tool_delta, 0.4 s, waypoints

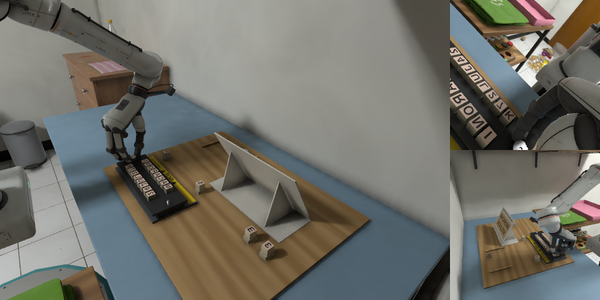R -308 455 765, 1 100 -1, -59 -1 -81, 18, tips 21 44 176, 34 84 178, 8 83 178, -14 58 83, -30 58 75. Base. Camera 511, 0 49 87, 100 0 0

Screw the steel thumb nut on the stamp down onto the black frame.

R502499501500499587485t502508498i499496499m500494498r499502497l500501498 B500500500
